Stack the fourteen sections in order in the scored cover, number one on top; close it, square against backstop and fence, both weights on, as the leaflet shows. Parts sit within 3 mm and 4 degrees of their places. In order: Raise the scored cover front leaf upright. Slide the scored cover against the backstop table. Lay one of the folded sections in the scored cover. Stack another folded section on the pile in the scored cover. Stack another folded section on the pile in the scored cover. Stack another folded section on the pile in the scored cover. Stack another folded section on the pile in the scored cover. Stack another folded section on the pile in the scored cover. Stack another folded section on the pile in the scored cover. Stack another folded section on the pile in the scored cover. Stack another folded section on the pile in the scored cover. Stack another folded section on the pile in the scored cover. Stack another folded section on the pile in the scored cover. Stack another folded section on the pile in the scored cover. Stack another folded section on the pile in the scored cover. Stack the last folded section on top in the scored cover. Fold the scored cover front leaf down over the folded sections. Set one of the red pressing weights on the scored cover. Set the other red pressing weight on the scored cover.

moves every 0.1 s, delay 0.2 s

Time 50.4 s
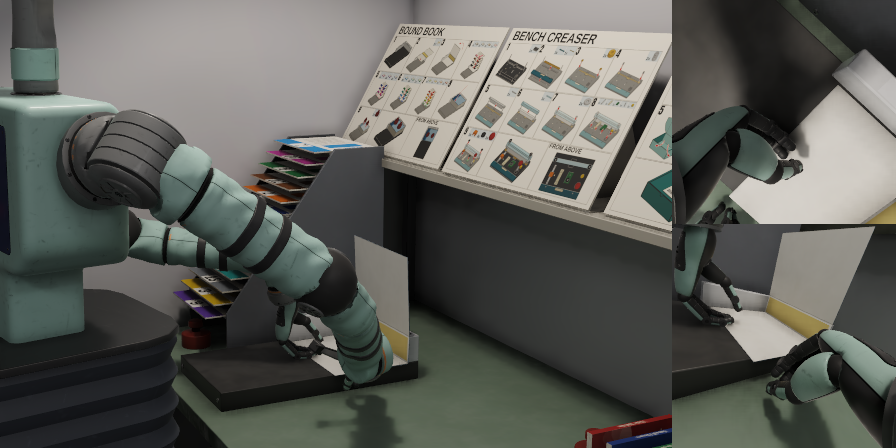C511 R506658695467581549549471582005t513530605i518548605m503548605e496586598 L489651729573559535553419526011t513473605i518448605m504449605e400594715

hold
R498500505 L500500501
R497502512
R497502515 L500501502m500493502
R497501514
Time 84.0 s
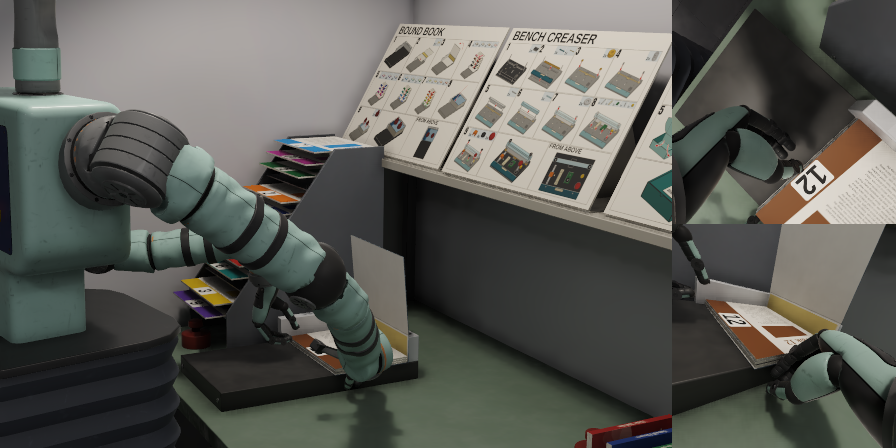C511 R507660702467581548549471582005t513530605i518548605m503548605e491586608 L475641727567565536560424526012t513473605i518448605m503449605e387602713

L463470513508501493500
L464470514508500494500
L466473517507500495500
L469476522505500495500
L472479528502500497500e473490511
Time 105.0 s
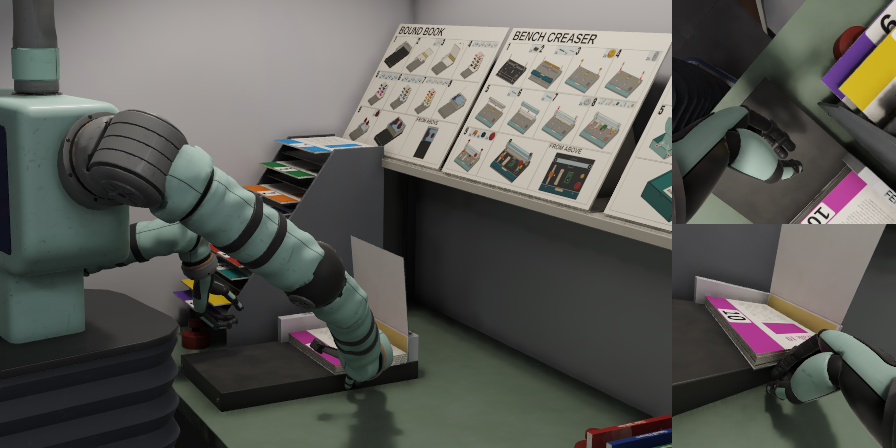C511 R507660702467581548549471582005t513530605i518547605m503548605e491586608 L447635730575549544550414512012t512473605i517449605m503448606e353604715

L465503528498500499500e463482507
Ri502513503 L468507533495500500500e470479510
L471510537493500501500e477480510
L473511538493499502500e483482510
L476511536493499502500e489484509
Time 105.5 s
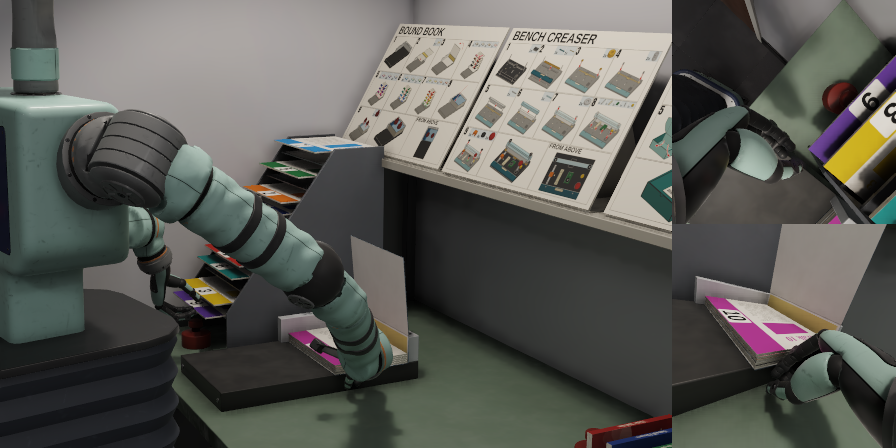C511 R507660702468581548549471582005t513530605i517547605m503548605e491586608 L429636742576548543548413513012t512473605i517449605m503448606e337597718

L481509533494500501500e495488508
Ri502513502 L487507530496500501500e500492507
L493505526498500501500e506496507
L498503521
Ri502514503 L500501512
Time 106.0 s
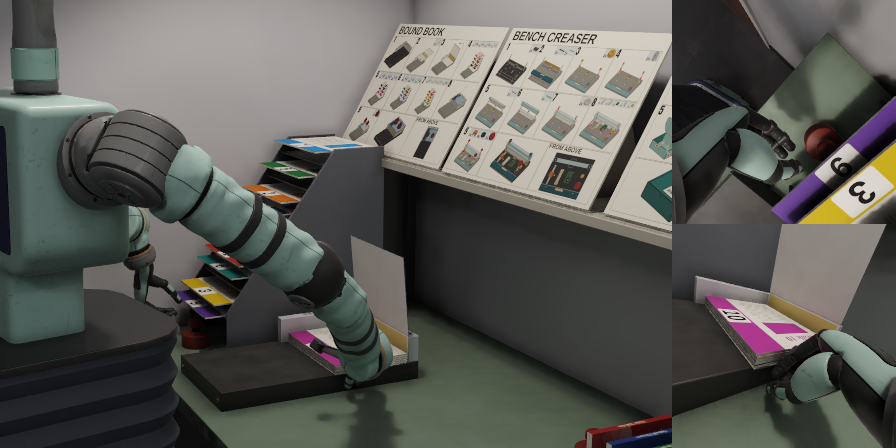C511 R507660702468581548549471582005t513530605i518547605m503548605e491586608 L418642763575555537550417524012t512473605i517449605m503448606e332589723

L499500503500499500500
Ri502515503
L499499500500500500500
hold
L501500501
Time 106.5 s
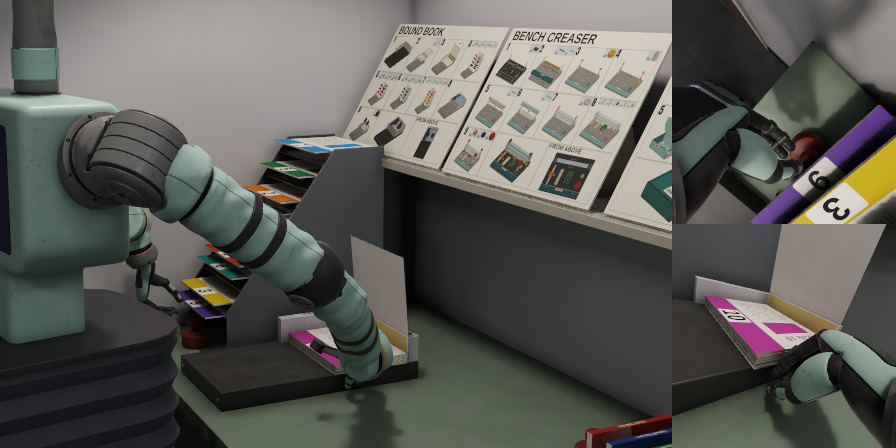C511 R507660702468581548549471582005t513530605i518547605m503548605e491586608 L418643767574556537550417525012t512473605i517449605m503448606e333588724

L510500505
Ri502515503 L520499510
L518499509
L511499506t501496500i500501501m500504500
L505499503500500499500t501494500i500503501m500506500
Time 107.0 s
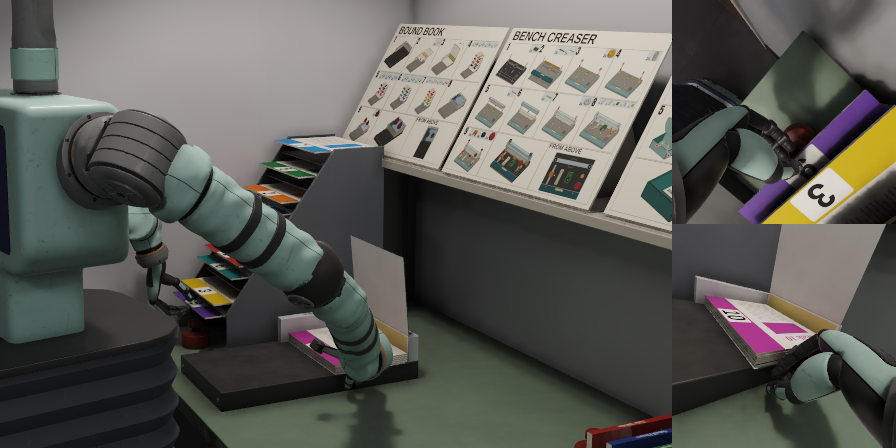C511 R507660702468581548549471582005t513530605i518548605m503548605e491586608 L424643770574556537550417525012t512473605i517449605m503448606e339589726

L500499501501500498500t500494500i500505500m500506500
L498499501502500496500t500494499i500507499m500501499
L499499500502500494500t500499499i500507499
L499499500503500494500t501488495i500508497m501506497
Ri502515502 L497499499503500493500t503476489i499514493m501510496
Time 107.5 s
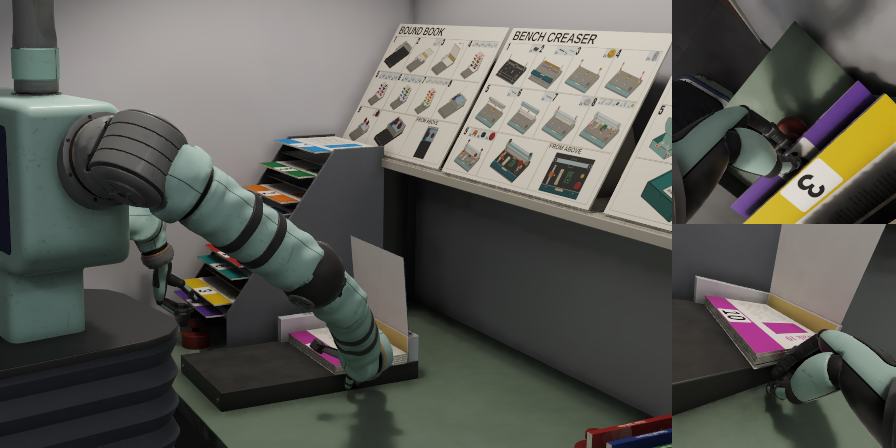C511 R507660702468581548549471582005t513530605i518548606m503548605e491586608 L426643771577551538546414523003t513468605i518453606m503452605e340591726

L489500496505500489500t504468483i498519490m501512495e480508482
L480501491507500486500e468508474
L472501487508500484500t504471484e460498475
L466501485509500483500t504472484i498519490m499511494e456487478
L462500483509500483500e456479480
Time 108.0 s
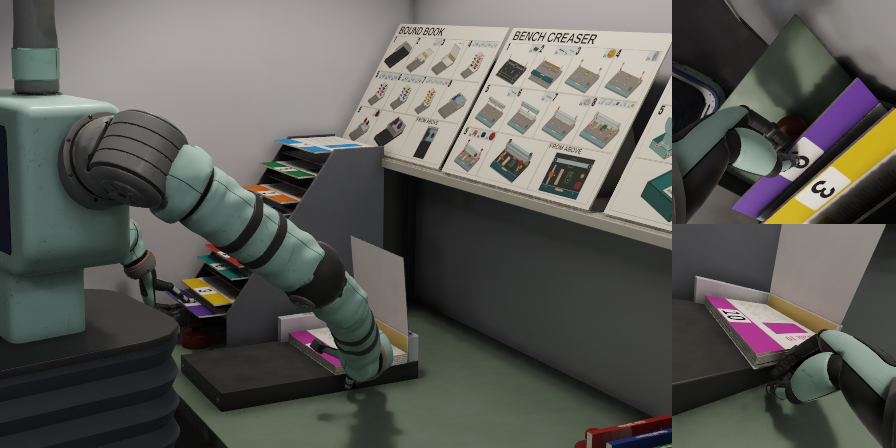C511 R507660702468581548549471582005t513530605i518548605m503548605e491586608 L419643767586529542526404513000t513465604i519455605m506454605e326592716

L459500481508500484500e460476481
L458500479507500486500e465477481
Ri502516503 L461499476505502488500e470478481
L472498465502507493500e477477488
L485496455501513498500
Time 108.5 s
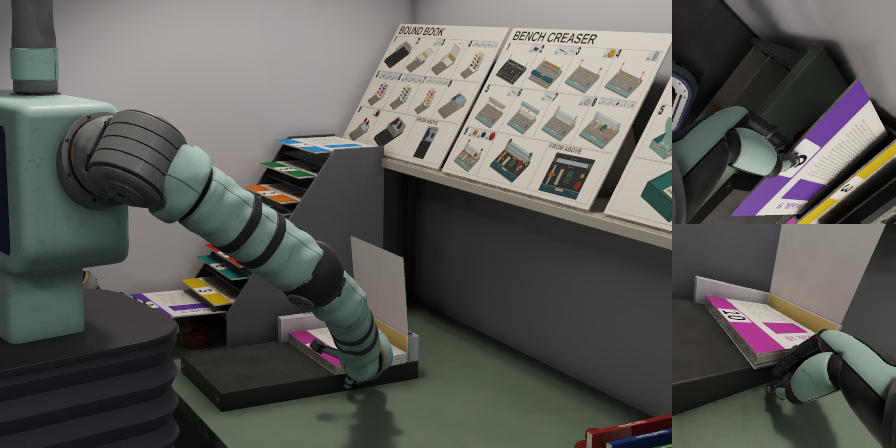C511 R507660702468581548549471582005t513530605i518548605m503548605e491586608 L400642758590501544501400500000t513466604i517456605m505456604e309583707

L499497451500517500500
L510497450499518501500
Ri502514502 L517497451499516502500
L521497452499512502500e505503506
L526497454499507503500e508514501
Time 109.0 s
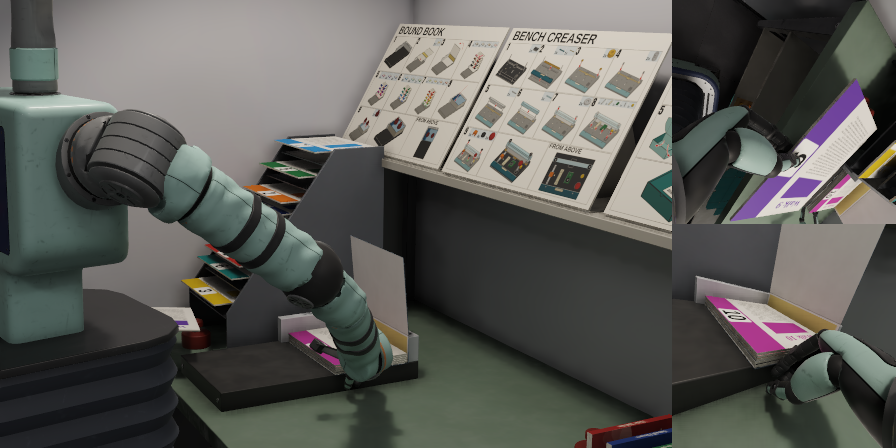C511 R507660702468581548549471582005t513530605i518548606m503548605e491586608 L399641729599499517500400500000t514466604i517456605m505456604e301572705

L531497458499503503500
L538493471500498502500t504470483i500517491m499508496
L544487486500495501500
L547486493499494501500
L547487496499493501500e537541493
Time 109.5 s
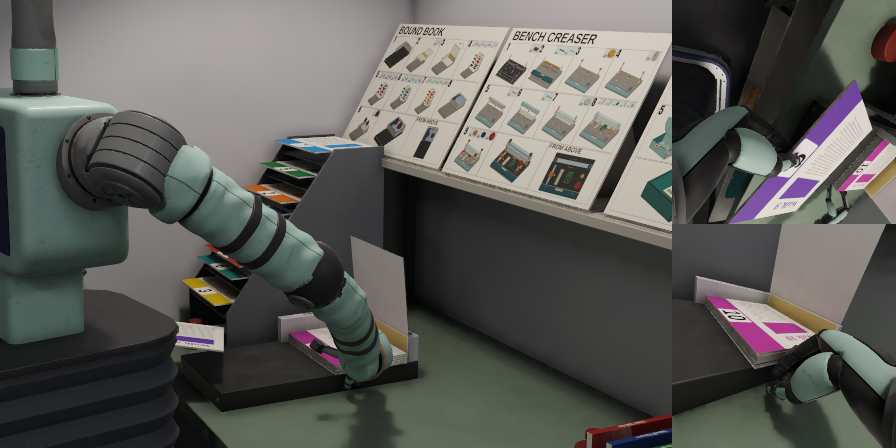C511 R507660702468581548549471582005t513530605i518548605m503548605e491586608 L418638710599504516504400500000t513466604i516456604m503456604e309587702

L546489498499493501500e542539490
L545491499499493501500e546535492
L544493502499493502500e548530493
L543494505500494502500e550525494
L543496507500494502500e550519496
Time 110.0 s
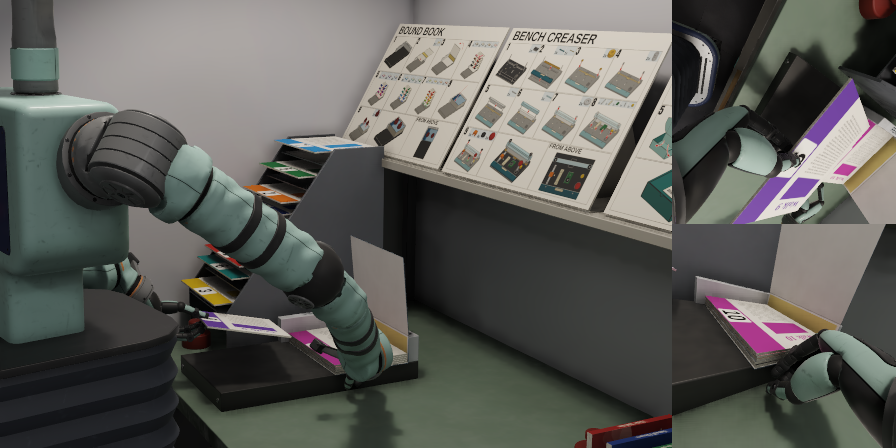C511 R507660702468581548549471582005t513530605i518548605m503548605e491586608 L444633710596507529506400502000t514466604i516455604m503457604e333607698

L542498509499494502500t503470483i500517491m501507497e551515497
L541500512498494502500e550510498
L541502515499494503500e549505500
L540503516499494503500e549500501
L537504515499494502500e544497502
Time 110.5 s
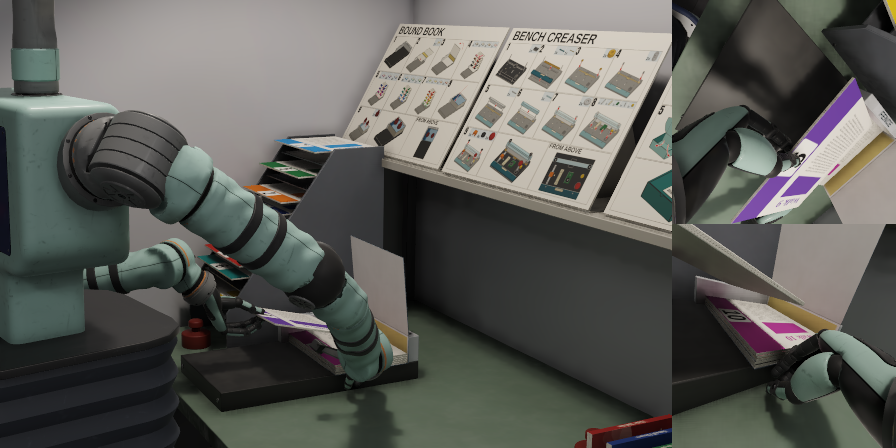C511 R507660702468581548549471582005t513530605i518548605m503548605e491586608 L469633715591512539511401504000t513466604i517456604m504456604e361614697

Ri502515503 L521502510499497501500e526497501
L505500504e508499500
hold
Ri501514503
hold
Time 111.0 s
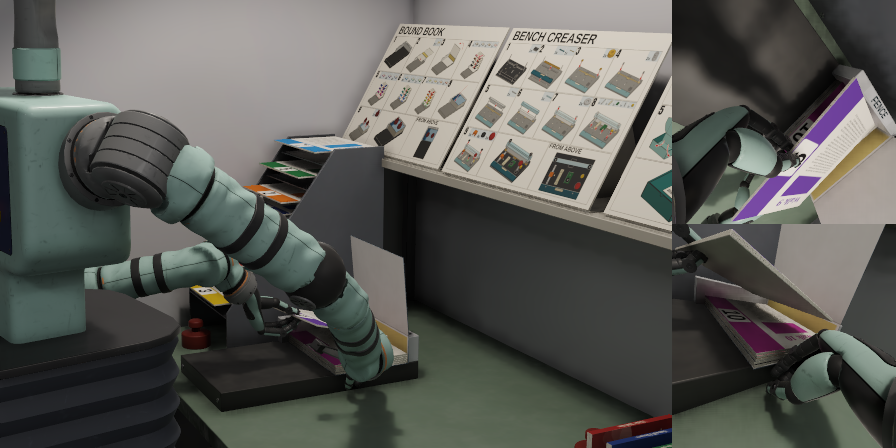C511 R507660702468581548549471582005t513530605i518549606m503548605e491586608 L480635719589514543513401506000t513466604i517456604m504456604e374614698

hold
L498499502i499516492
Ri502512501 L498499502
hold
hold
hold
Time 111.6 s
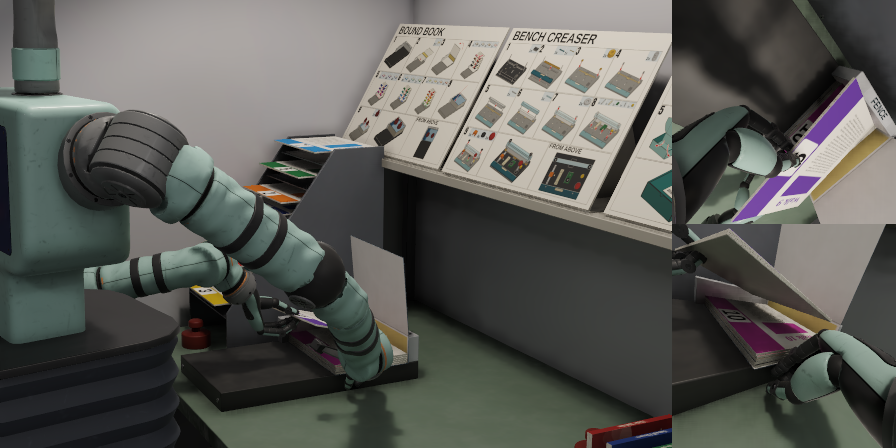C511 R507660702467581548549471582005t513530605i518548606m503548605e491586608 L480635720589514543513401506000t513466604i517456604m504456604e373614698

Ri502513502 L503503504499499508500
L507509507498499515500
L510513509495499517500e532489509
L511514511493499516500e533484515
L511512511492500514500e531484513
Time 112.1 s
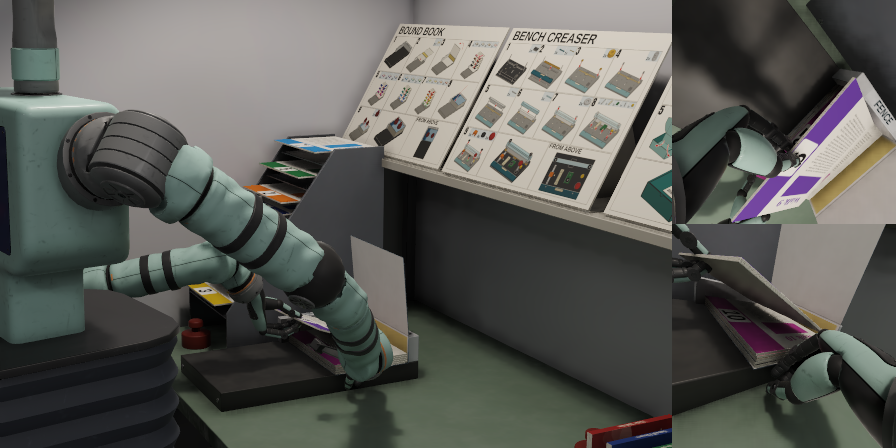C511 R507660702468581548549471582005t513530605i518548605m503548605e491586608 L482639722585528544527404509000t513466604i517456604m504456604e383611700

L510510509492500511500e528483512
L510508508492499509500t503471483m500510494e526482513
L509505509492499508500t502478489i499513494m500508496e524483510
L504502506494500506500t501493497i500505498m501503498e517488507
L501499502497500504500t501501501i501500500m501501500e510491506
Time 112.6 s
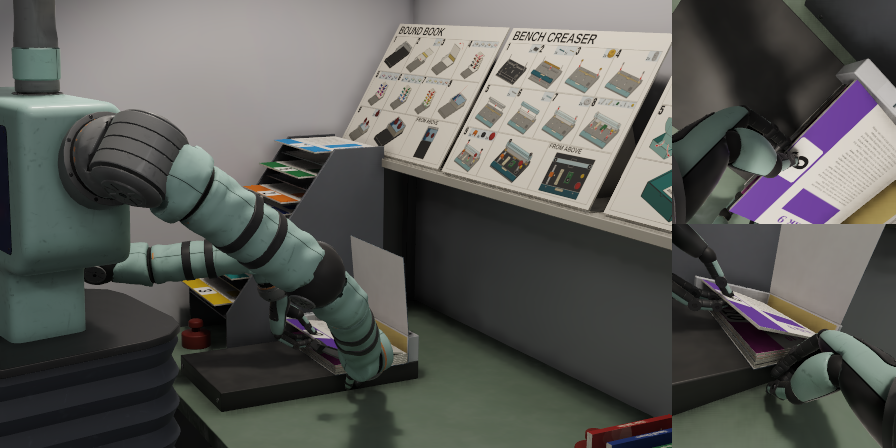C511 R507660702468581548549471582005t513530605i518548605m503548605e491586608 L489646726576553539548415522000t512464604i517454605m502454605e397602706

Ri501514502 L499498501498500503500t501502500i501500499m501500499
L499498502498500503500t501502500i500500499m501500499e507493505
L500498502499500503500t501503500i500499499m501499499e507492504
L500498501499500503500t501506500i500496500m500497499
Ri502514503 L499498501498500503500t500506500i501495500m500496499
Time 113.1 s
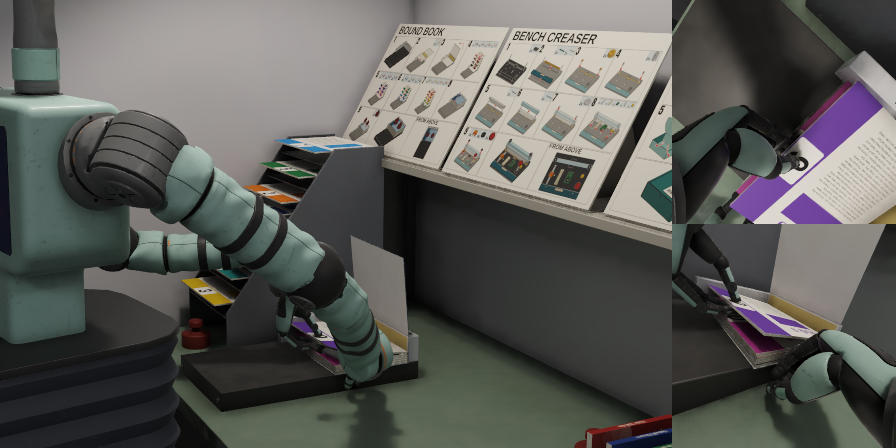C511 R507660702468581548549471582005t513530605i517548605m503548605e491586608 L490647727572560536554420527002t512467604i517452605m504452606e401599709

L495499502498500503500m500497500
L476499507i501500500
L459499513t500500501
L469499510
L488499504m500501500
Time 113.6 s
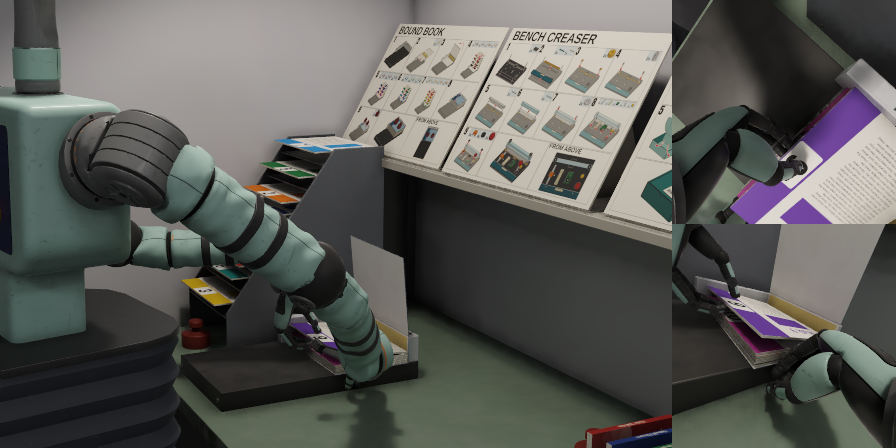C511 R507660702467581548549471582005t513530605i518548605m503548605e491586608 L483647729568564534558424529013t513473604i518447605m504447605e394600712

hold
Ri502513503
hold
hold
hold
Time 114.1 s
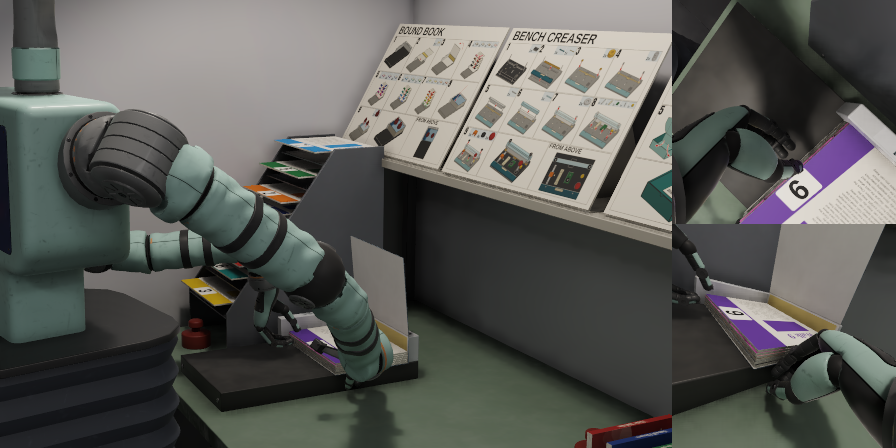C511 R507660702467581548549471582005t513530605i518548606m503548605e491586608 L478647731568564534558424529012t513473605i518448605m504448605e392601712

hold
hold
L500489491500501501500
L500478484501501501500
L489470494504500499500
Ri502512502 L476465508507500496500e478505507
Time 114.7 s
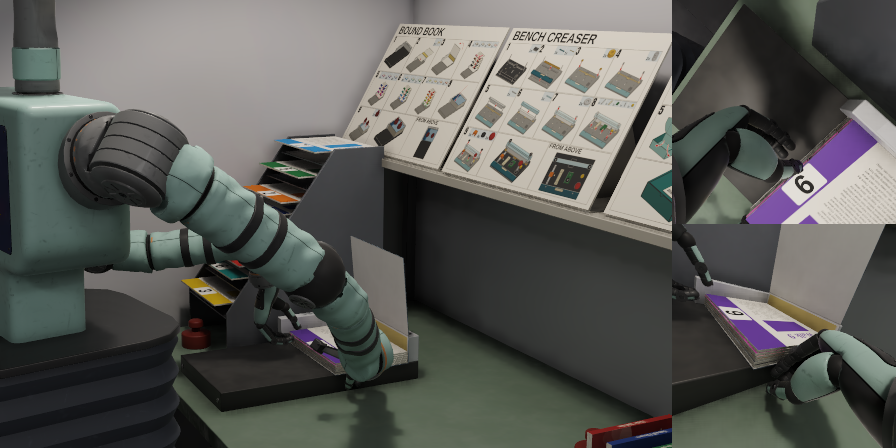C511 R507660702468581548549471582005t513530605i518548606m503548605e491586608 L479643728568565534559424528012t513473605i518448605m504448605e392601712

L470463514508501495500e473504509
L469462516508501495500e473501511
L469462517508500495500e474498512
L470463517508500495500e475496512
L473465521506501496500e478493514
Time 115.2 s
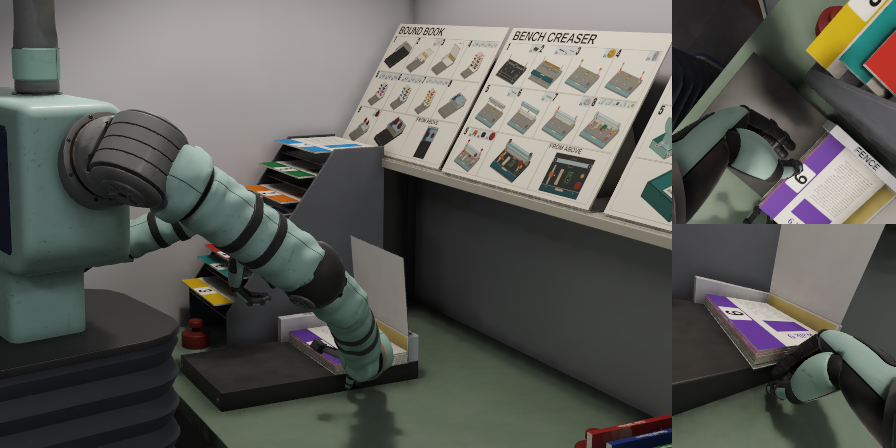C511 R507660702468581548549471582005t513530605i518548606m503548605e491586608 L464621733574553542552416515012t513473605i518448605m504448605e378602717

L476467526504500497500e482490516
L480471532501499498500e487487517
Ri501512502 L484475538498500499500e491484518
L488478543495500500500e496481519
L491480546493499501500e501479519
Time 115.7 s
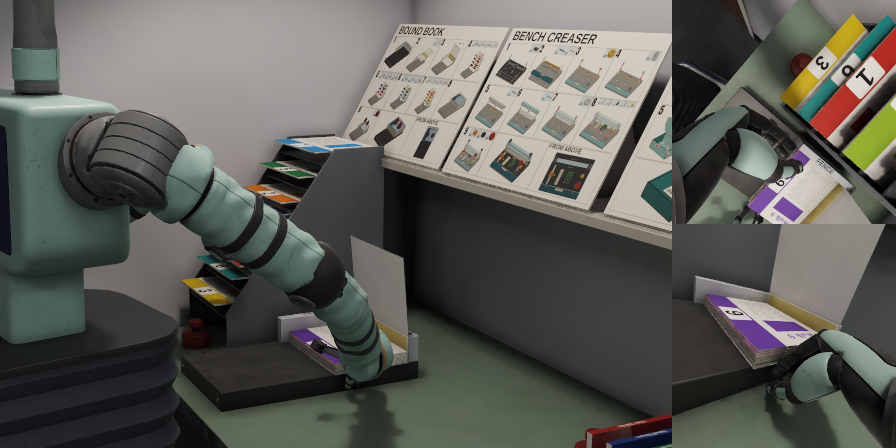C511 R507660702468581548549471582005t513530605i518548606m503548605e491586608 L453605748576547544548413511012t513473605i518448605m504448605e368596725

Ri502513502 L492482546493499502500e505479518
L493484545494500502500e508480515
Ri502513502 L495487540495500501500
L497490535496499500500
L500495530498499500500
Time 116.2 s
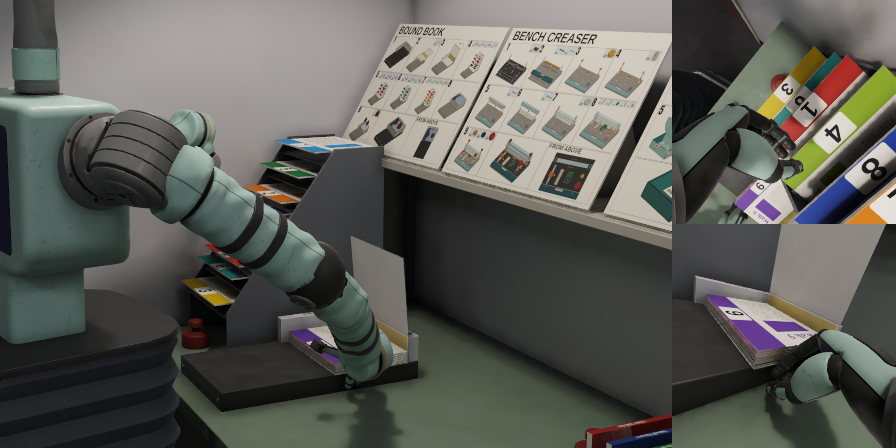C511 R507660702468581548549471582005t513530605i518547605m503548605e491586608 L449596772575555537550416522012t513473605i518448605m504448605e371585735

L502498524499500500500
Ri502514503 L501499513
L499499504
hold
hold
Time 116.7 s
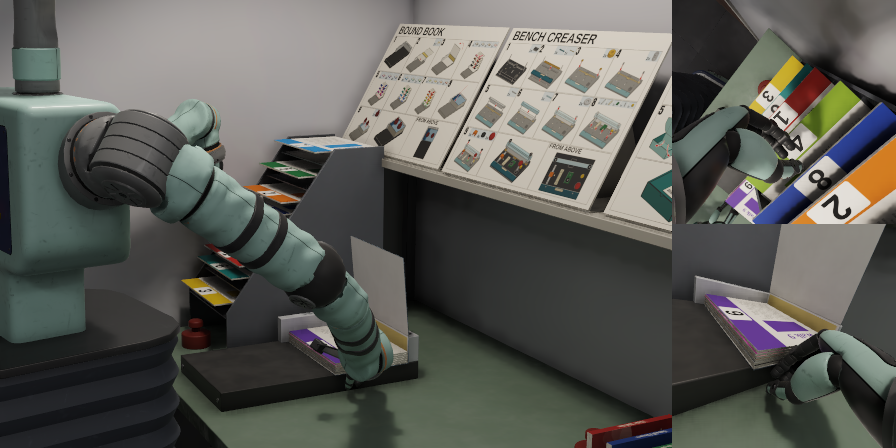C511 R507660702468581548549471582005t513530605i518548605m503548605e491586608 L450595783575556536550417525012t513473605i518448605m504448605e375581737

L510500506
L520500512500499500500
L518500510
L512499505t500496499i500501500m500502500
L505498503501500499500t500494499i500503500m500504500
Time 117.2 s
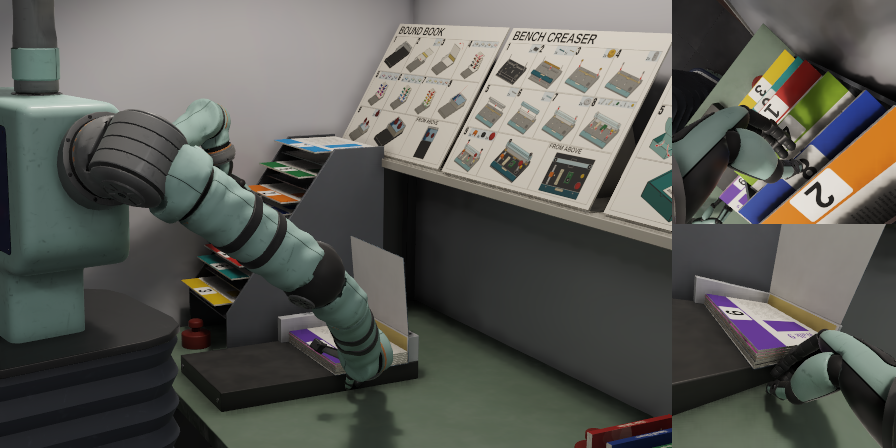C511 R507660702468581548549471582005t513530605i518548605m503548605e491586608 L457595786574556537550417525012t513473605i518448605m504448605e382578737

L500499501501500498500m500505500
L498500501502500496500t500496500i500504500m500505500
L498499501503500495500i500504501m499500500
Ri502514503 L498499500503500494500t500502500i500504500
L497500499503500493500t501494498i499503498m500503498
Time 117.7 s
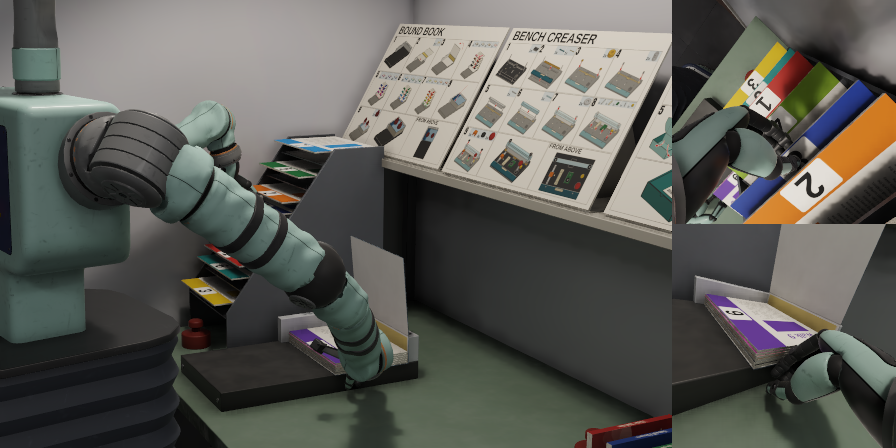C511 R507660702468581548549471582005t513530605i518548605m503548605e491586608 L458595787577551538546414522003t513468605i518452606m504452606e381580736

L489500496505500489500t502482493i499510495m501508497e481520491
L479500492507500485500t504471485i498516491m501511495e468529485
L471501488508500484500t504472484i499517491m500511495e459531480
L467501485508500484500i497517491e456530475
L463501483507500483500e455529469
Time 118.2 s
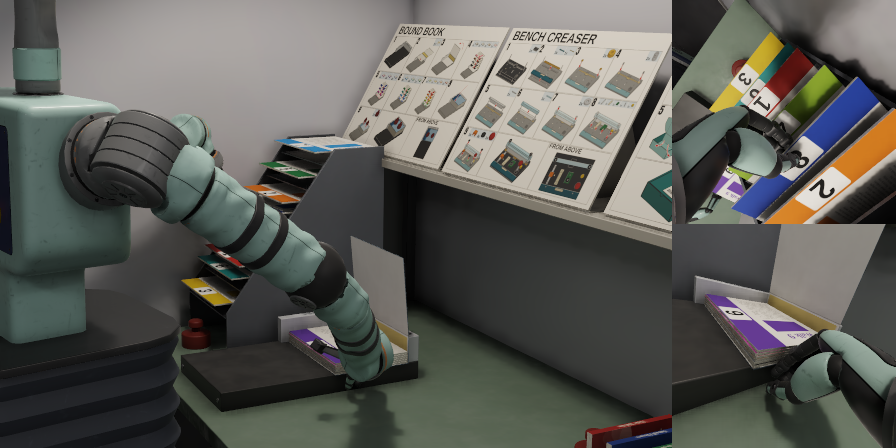C511 R507660702468581548549471582005t513530605i518548606m503548605e491586608 L451595783586528543526404512000t514464603i520454604m503454605e367592730

Ri502513502 L459501481507501483500t504474485e455528463
L458499480507501486500e457523460
L460498477506501489500e461516462
L472497467503507493500e466508470
L486497456500513498500e472501480
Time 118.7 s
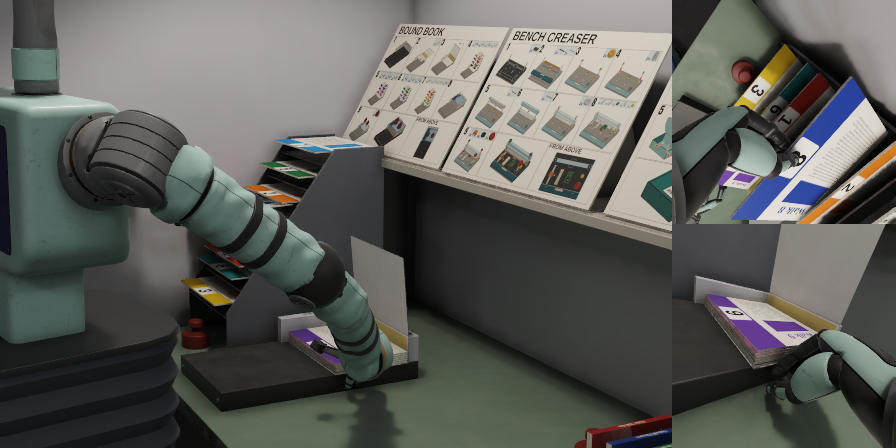C511 R507660702468581548549471582005t513530605i518548606m503548605e491586608 L432594774590501544501400500000t513465603i517454604m502455604e347603714

L499497451499517500500e480497489
Ri502513502 L509497450499518501500e488496496
L516497451499516502500e497498502
L521497451499513502500e506501504
L526497453500508503500e517505505
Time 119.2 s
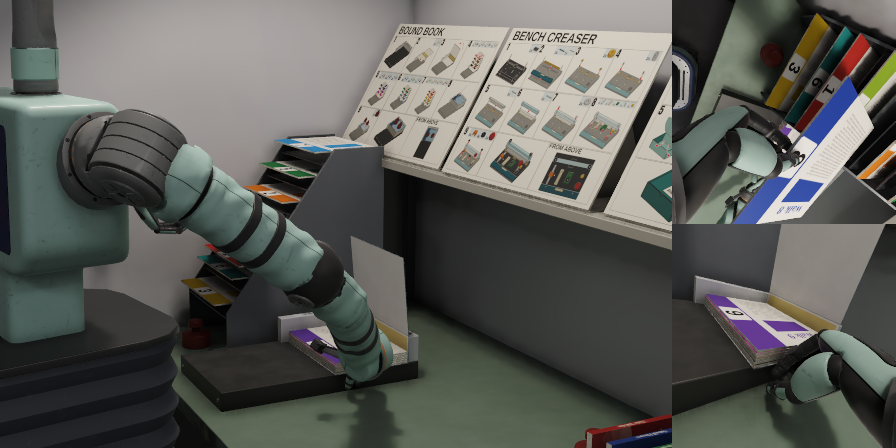C511 R507660702468581548550471582005t513530605i518548605m503548605e491586609 L431593745598499518499400500000t513465604i517454604m502456604e333604704

L530500456499503504500t502473484e527508504
L531511466499498503500e532515493
L530522477500494501500e532520479
L529528483499493501500e529519473
L529528485499493501500
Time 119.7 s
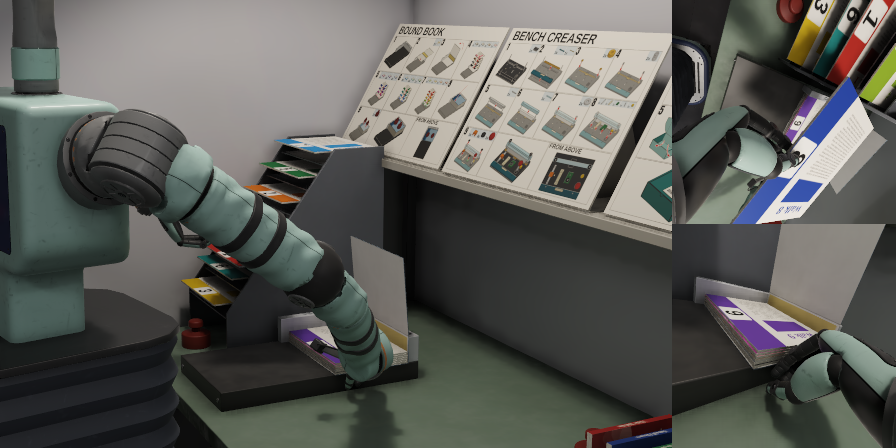C511 R507660702468581548550471582005t513530605i518548605m503548605e491586608 L448598724598504517504400500000t513465603i517454604m502456604e347611701

L528529488499492502500
L527530491499492502500e525509478
L526531494499492502500e521504489
L525532496499493502500e518500499
L525532499499493503500e519498506
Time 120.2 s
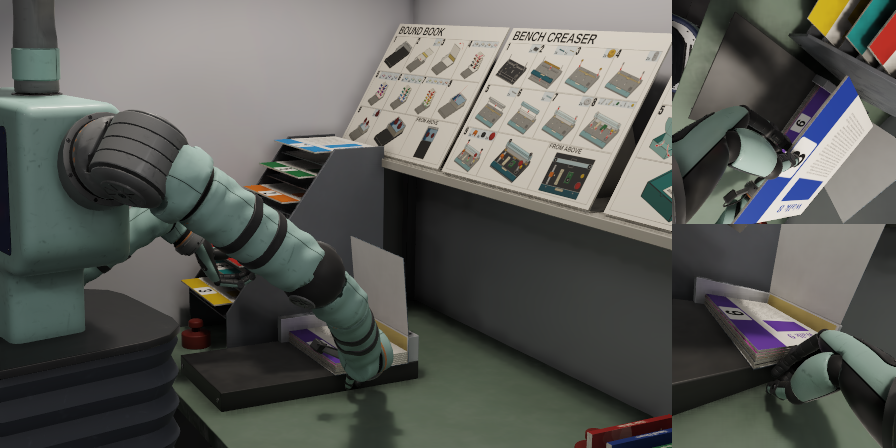C511 R507660702468581548549471582005t513530605i518548605m503548605e491586608 L465615718595508531507400503000t513465603i517455604m502456604e361617690

L524532502499493503500t501472485e521497509
L523533504499493503500e522496511
L520531505498493503500e522495511
L511519505
L502506503499499501500
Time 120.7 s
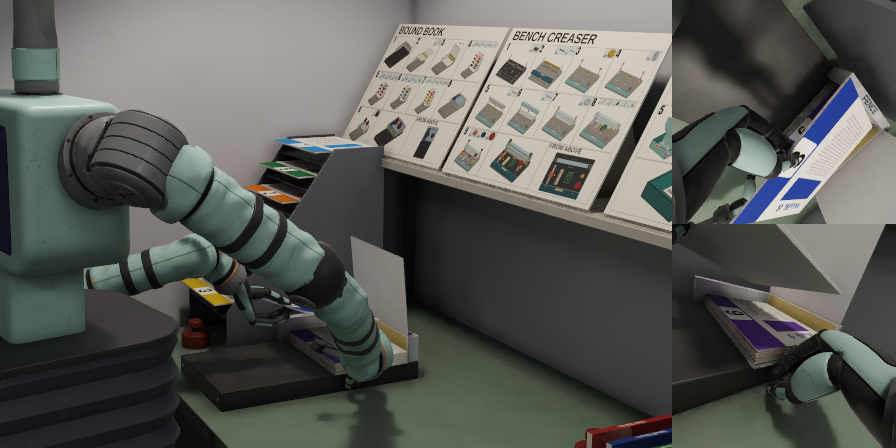C511 R507660702468581548549471582005t513530605i518548605m503548605e491586608 L479633719589513543512401506000t512465604i517455604m502456604e373615694

hold
hold
hold
hold
L503502504500499508500e514494511
L507505508500498516500e528489515
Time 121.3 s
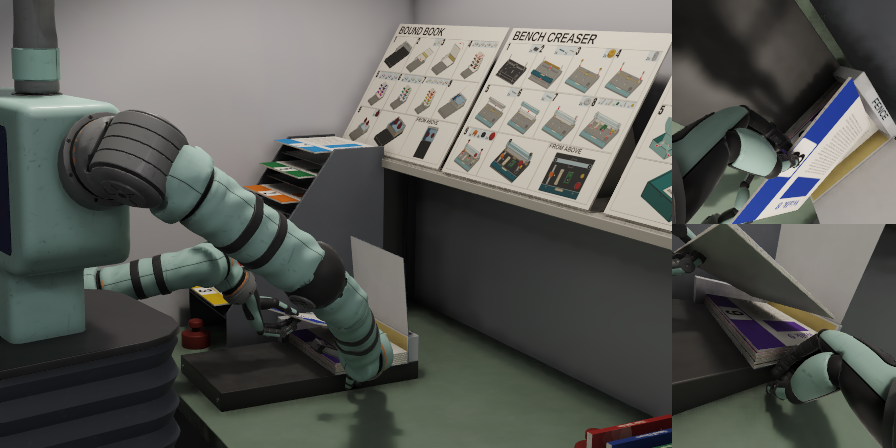C511 R507660702468581548549471582005t513530605i518548605m503548605e491586608 L480635720589514544513401506000t512466604i517455604m502456604e374615695

L510509511497498517500e533486517
Ri501513503 L511513511493498516500e533484516
L511513511491499514500e531483515
L510510510491499511500e528481514
Ri502512502 L510508510491499509500e526482511
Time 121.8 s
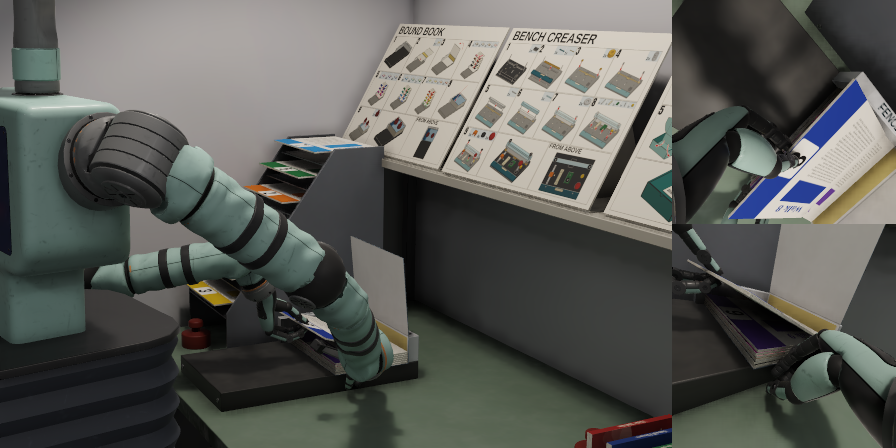C511 R507660702468581548549471582005t513530605i518548606m503548605e491586608 L485641724580540545539409513000t512465604i517455604m502455604e390607703

L509506509491500508500t501479489i500513494m502508496e523483510
L505502505493500506500t500493497i500505498m501503498e516488507
L501499502496500504500t500501500i500500499m500501499e509493502
L499498501498500503500t500502500i499500499m500500499
L499498501499500503500t500503500i500499499m500500499
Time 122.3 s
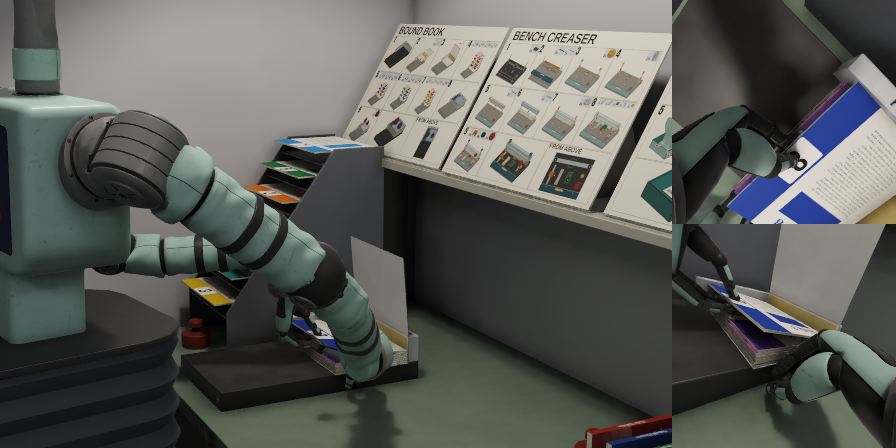C511 R507660702467581548549471582005t513530605i518548606m503548605e491586608 L490646727573557538551418526000t511464603i517453605m501453605e399600708

L499498501498500502500t500503500i500499500m500499499
L499498502498500502500t501504500i500497500m500498499e506493504
L499498502499500503500m500498499e507492504
L495498502499500503500i500499500m500498500
Ri502512502 L476499507i500501500
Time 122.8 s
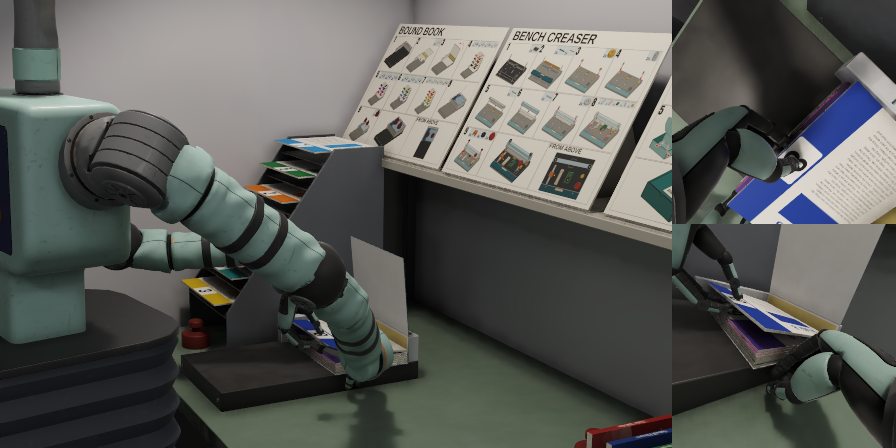C511 R507660702467581548549471582005t513530605i518548606m503548605e491586608 L490646727570562536555421528006t511469603i517450604m501451604e402598708

L459499513i500502500
L469499510499500500500i500502500
Ri501512502 L488499504t500502501i500500501m501500501
Li501499501m502500501
Lt501502501
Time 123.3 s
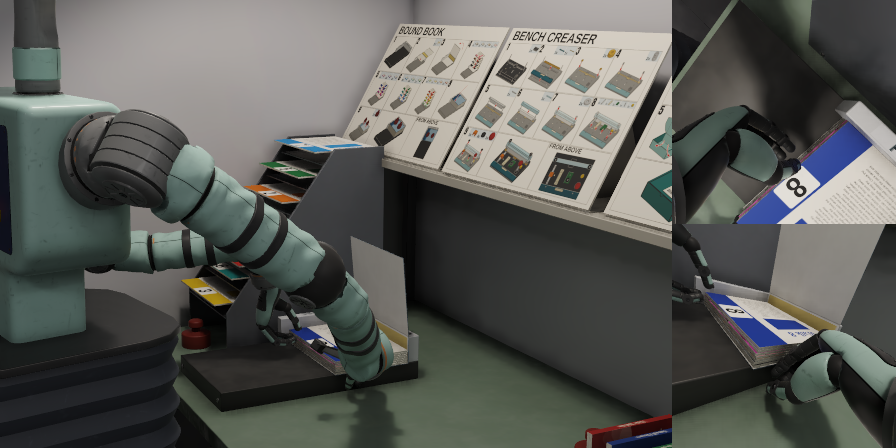C511 R507660702468581548550471582005t513530605i518548605m503548605e491586608 L478646731568564535557423529008t512471603i517451604m501449605e392601712

Ri502513502 Li501499500
hold
L500493496
L504483487500502501500
L501472490502502501500
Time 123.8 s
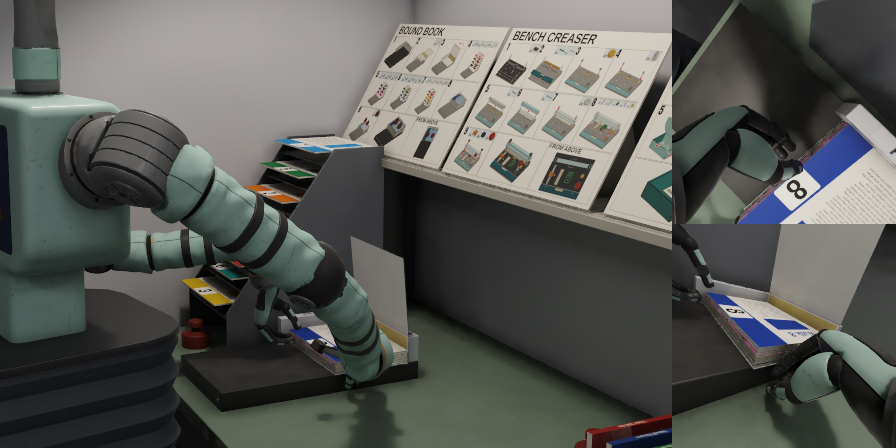C511 R507660702468581548549471582005t513530605i518548605m503548605e491586608 L479645731568565535557424530011t513473605i518449605m503449605e392601712

L493463502505501499500
L486458513506501497500
L484456517506501496500e489498511
L483456518507500495500e490497510
Ri502513503 L484456518507500495500e491494512
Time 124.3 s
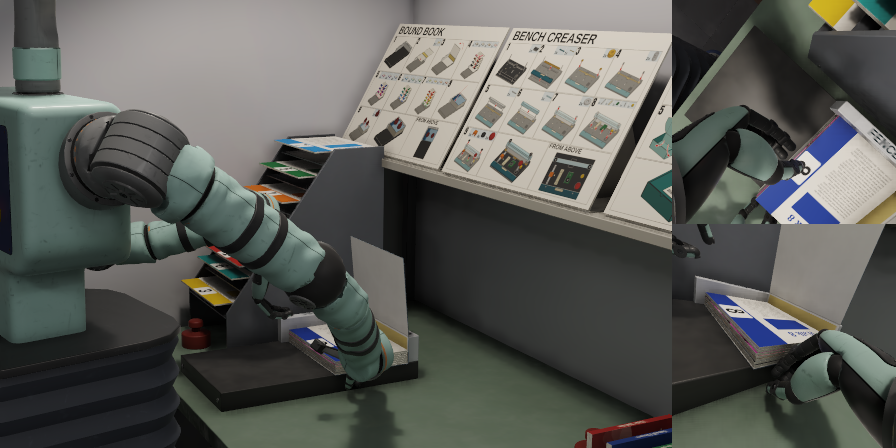C511 R507660702467581548549471582005t513530605i518548605m503548605e491586608 L477630729570561537557421523012t513473605i518449605m503449605e391600714

L484455518507501496500e493491514
L484456518507501496500e494490515
L485458520506500496500e496488516
L488459524504500497500e498484517
L491462528e502481518
